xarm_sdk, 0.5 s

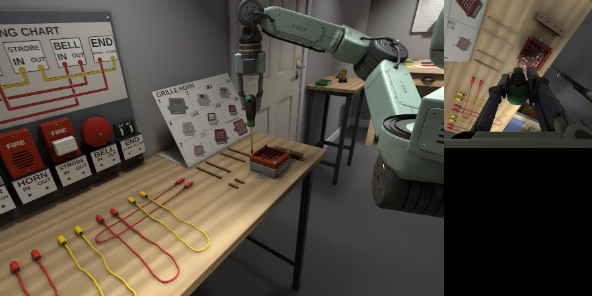R 673 -24 238, 0 0 -100, -76 -65 0, 31. Base. Camera 131 483 449, 73 -52 -44, -60 -80 -6
arm.set_servo_cartesian([673.5, -23.7, 237.7, -179.9, -0.1, -49.7])
arm.set_gripper_position(219)
base.move(0.0, 0.0, 0.0)

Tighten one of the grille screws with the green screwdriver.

arm.set_servo_cartesian([670.0, -22.0, 237.2, -179.8, 0.0, 17.2])
arm.set_gripper_position(155)
